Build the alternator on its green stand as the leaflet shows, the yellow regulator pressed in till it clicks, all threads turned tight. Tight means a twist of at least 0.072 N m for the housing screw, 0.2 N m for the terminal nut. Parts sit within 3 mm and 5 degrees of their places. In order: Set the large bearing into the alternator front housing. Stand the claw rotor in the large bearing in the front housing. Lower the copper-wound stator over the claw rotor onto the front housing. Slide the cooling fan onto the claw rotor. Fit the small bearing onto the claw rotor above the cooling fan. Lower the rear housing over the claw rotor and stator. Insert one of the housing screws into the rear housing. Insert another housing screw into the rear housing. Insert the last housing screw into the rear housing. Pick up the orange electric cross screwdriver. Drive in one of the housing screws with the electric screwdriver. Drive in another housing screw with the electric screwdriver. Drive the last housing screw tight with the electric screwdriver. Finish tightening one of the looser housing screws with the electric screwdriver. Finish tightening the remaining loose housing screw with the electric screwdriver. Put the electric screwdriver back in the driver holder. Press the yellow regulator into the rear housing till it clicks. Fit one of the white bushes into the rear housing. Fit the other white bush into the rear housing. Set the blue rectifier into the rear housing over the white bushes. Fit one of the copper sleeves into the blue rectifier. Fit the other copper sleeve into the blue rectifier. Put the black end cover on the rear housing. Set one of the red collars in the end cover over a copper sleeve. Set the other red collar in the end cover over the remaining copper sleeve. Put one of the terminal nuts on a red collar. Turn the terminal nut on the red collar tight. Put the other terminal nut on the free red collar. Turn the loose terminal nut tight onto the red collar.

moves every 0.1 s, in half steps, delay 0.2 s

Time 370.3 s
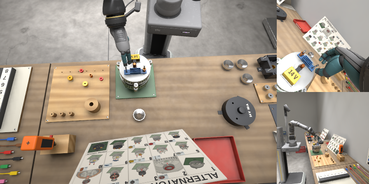C570 R486615324502600495516495401024t512521604i520558606m505557605e515548418

R362574524504532501500
R370586520504530501500
R377596519504528501500
R395608516504526501500
R413614513504520501500
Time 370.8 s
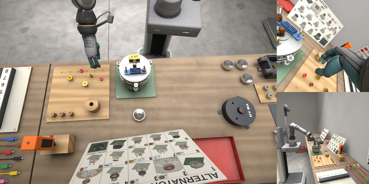C570 R456630329501600498493498400024t512521604i520558606m505557605e501556415

R439610510502514502500
R461602507500510502500
R480582503
R494564499
R500538498500500502500
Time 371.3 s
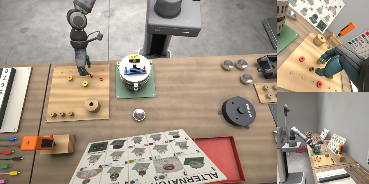C570 R441652332501600500480500402024t512521604i520558606m505557605e489569411

hold
hold
hold
R500498500
hold
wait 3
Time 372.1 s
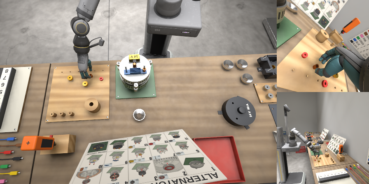C570 R440659332500600500480500402024t512521604i520558606m505557605e487573410

hold
R500510500
R502520500
R500528500
R502526500
R500518498
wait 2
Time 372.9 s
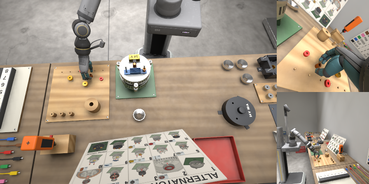C570 R440663332500600500480500402024t512521604i520558606m505557605e485575410

Rt500503500i500496500m500497500
Rt500505500i500494500m500495500
Ri500494500m500495500
Rt500504500i500493500m500494500
Rt500504500i500493500m500494500
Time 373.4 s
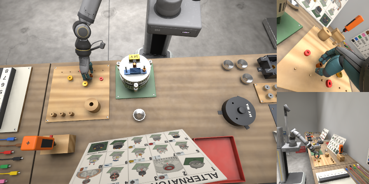C570 R440664332500600500480500402020t513523604i520555606m505555606e485576410

Rt500504500i500493500m500494500
Rt500504500i500493499m500494499
Rt500501500i499496499m500499499
Rt501505498m500498498
Rt501508497i499497498m500498498
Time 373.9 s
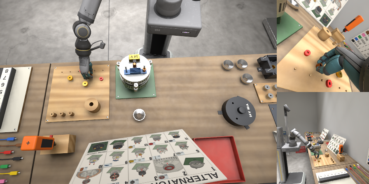C570 R440664332500600500480500402008t513527605i521547606m505548606e485576410

Ri499497499
Rt501508498i499496498m500496499
hold
Ri499495498
hold
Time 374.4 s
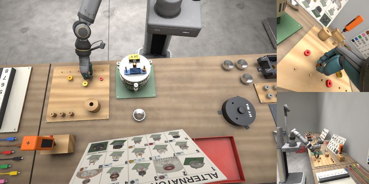C570 R440664332500600500480500402006t513528604i520546606m506548605e485576410

hold
R502482500
R504460499
R517432495
R535412490
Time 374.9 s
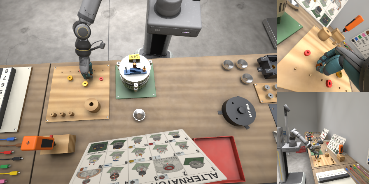C570 R440664332500600500480500402006t513528604i521546605m506547605e485576410

R560396484
R583388478
R599386473
R609390471
R611394471
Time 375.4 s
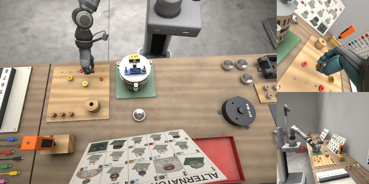C570 R449646330500600500480500402006t513528604i521546605m506547605e494563411

R611396471
R609404471
R603414472
R591432476
R578450479
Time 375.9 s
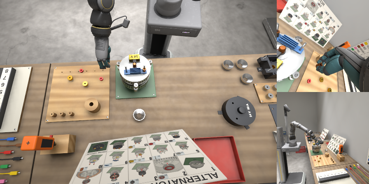C570 R472623324500600500480500402006t513528604i521546605m506547605e514549412

R556478484
R537500490
R517512495
hold
hold
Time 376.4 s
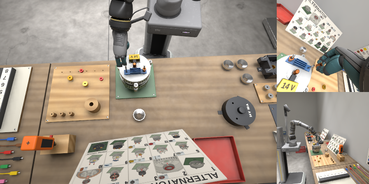C570 R487614320500600500480500402006t513528604i521546605m506547605e524545413

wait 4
R498500498
hold
hold
hold
R500502498
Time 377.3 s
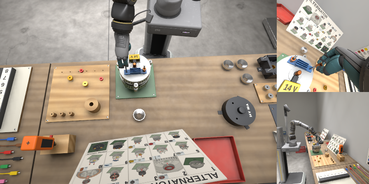C570 R488615320500600500480500402006t513528604i521546605m506547605e524545413

R499504496500500502500
R499506496
R499506496499500504500i499497499
R500506498
R500506498
R500508498
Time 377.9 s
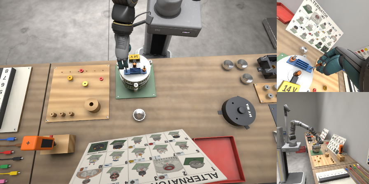C570 R488616319499600500480499402006t513528604i521546605m506547605e524545412

R500510498
R500512500
R500518500
R500532500
R500546498
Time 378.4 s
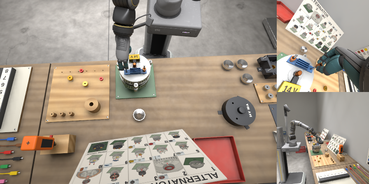C570 R488618319498600499480499402006t513528604i521546605m506547605e523546412

R500550498
R500544500
R500528500
hold
hold
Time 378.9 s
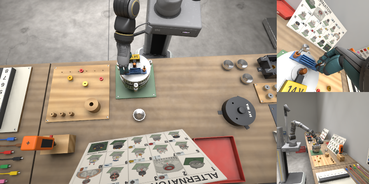C570 R488627319498600499480499402006t513528604i521546605m506547605e521547410

hold
Rt501506499m499497499
Rt500502500i500499500m500499500
Rt500499500i500501500m500501500
Rt500499500i500501500
Rt500498500i500502500m500502500
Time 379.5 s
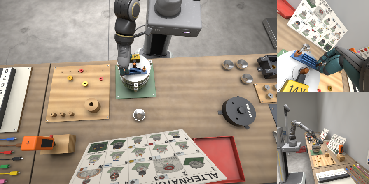C570 R488628319498600499480499402006t513528605i521546606m505547606e520547410

Rt500498500i500503500m500503500
Rt500494500i500508500m500508500
Ri499508500
Rt500498500
hold
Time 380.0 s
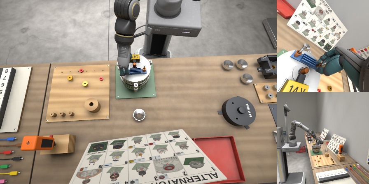C570 R488628319498600499480499402011t513525605i521549606m506550606e520547410

hold
hold
R500476498
R500452498t500498500i500502500m500501500
R506430497t500493500i500507500m500507500
R516428497t500489500i500511500m500511500
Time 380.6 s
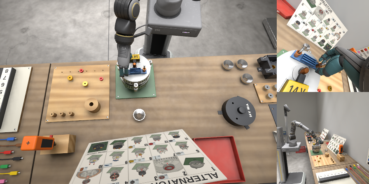C570 R488628319498600499480499402021t513522605i520556606m506556606e520547410

R545444488500498500500
R579464478500496500500
R614488468500494500500
R636504463500494500500
R647516461502492500500
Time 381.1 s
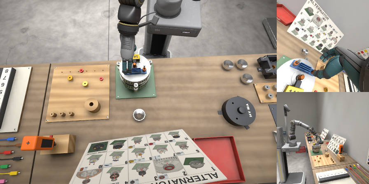C570 R494615317498600499481499402042t513512605i520567606m506567606e527545412

R651524460502492498500
R651528460500492498500
R651532460500492498500
R651534460500492498500e508514452
R651536460500492498500e510518441
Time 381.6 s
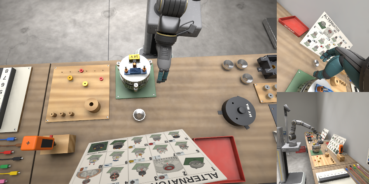C570 R524618309498600500486500401043t513512605i520567606m506567606e532544409

R647536461500494498500e515524435
R647538461500494498500
R647540461500492500500
R649542460500492498500
R647542461500492498500
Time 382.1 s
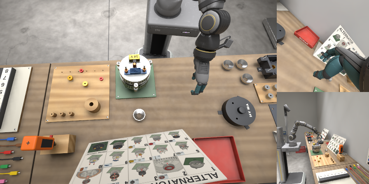C570 R556625301499600500491500400043t513512605i520567606m506567606e535548397

R646544461500492498500
R646546463
R644550463498492500500
R640554464498492498500
R630558466
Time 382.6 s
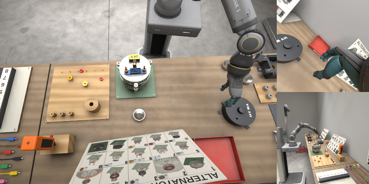C570 R587634293499600501497501400043t513512605i520567606m506567606e547559381

R611560471500494498500
R587560477
R554556485
R527550491
R508532497
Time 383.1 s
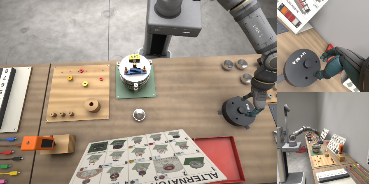C570 R612645287499600501501501400043t513512605i520567606m506567606e563578371

hold
hold
hold
R498498498
hold
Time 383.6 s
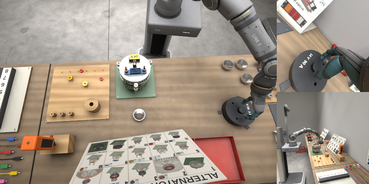C570 R617653285500600500502500400043t513512605i520567606m506567606e566584370

hold
R498510502500498498500
R499522504
R498528502
R498526502
R498516500
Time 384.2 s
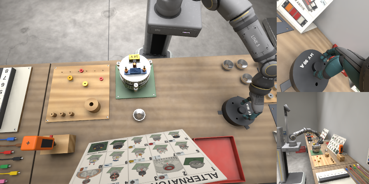C570 R618656286500600500503500400043t513512605i520567606m506567606e566585370

hold
hold
Rt500505500i500497500m500497500
Rt500507500i500495500m500494500
Ri500495500
Rt500506500i500494500m500494500
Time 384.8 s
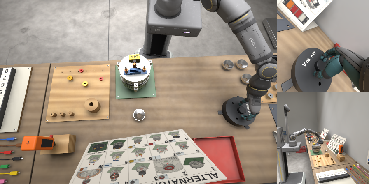C570 R618658286500600500503500400042t513512605i520567606m506567606e567586369

Rt500505500i500494500m500494500
Rt500502500i500493500m500494500
Rt500499500i500493500m500494500
Rt500504499i500497499m499498499
Rt501514497i499495498m499496498
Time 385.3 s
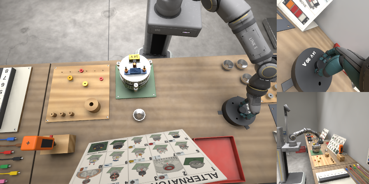C570 R618658286500600500503500400027t513519605i520559606m506559606e567586369

Rt502523494i499493498m499494497
Rt502524493i499491498m500492497
Ri499490497m500490496
Ri498489497
hold
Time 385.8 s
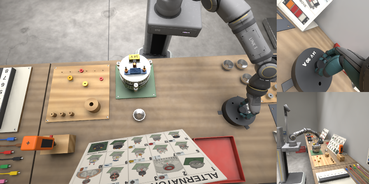C570 R618658286500600500503500400024t513521605i520557606m505558605e567586369

hold
R494480501500498500500e487490498
R489460504500496500500
R469434509500488500500
R444418518500480500500
R414408529500468500500
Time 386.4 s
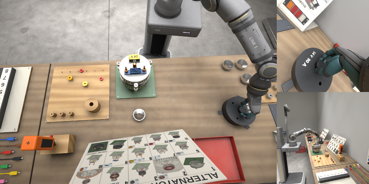C570 R617656286500600500504500400024t513521605i520557605m505558605e565584369

R391408537500460500500
R374412544500452500500
R366418545500450500500
R362424546500448500500e351454556
R360428546500446500500
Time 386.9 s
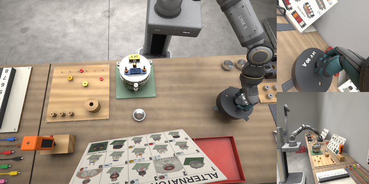C570 R600639291500600500525500403024t513521605i520557605m505558605e547565376

R358430547502446500500
R358432547502444500500
R356434547502444500500
R356436547500444498500e379544551
R354438547500444498500e394552546
